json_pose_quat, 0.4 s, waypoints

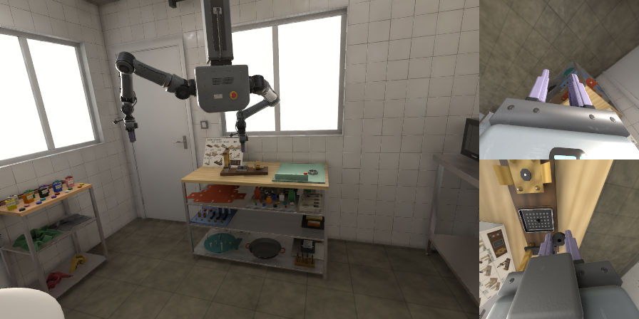R 306 -180 225, 0 0 -100, -98 19 0, 25. L 169 619 416, 0 0 -100, 100 0 0, 40. Base. Camera -1606 239 655, 95 -19 -25, -21 -97 -7
{"right": {"position": [0.306, -0.180, 0.225], "rotation": [0.001, 0.637, -0.771, 0.002], "gripper": 0.025}, "left": {"position": [0.169, 0.619, 0.416], "rotation": [0.001, -0.708, -0.707, -0.001], "gripper": 0.040}, "base": [0.000, 0.000, 0.000]}

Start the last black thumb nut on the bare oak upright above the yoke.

{"right": {"position": [0.363, -0.085, 0.256], "rotation": [0.001, 0.813, -0.582, 0.003], "gripper": 0.000}}
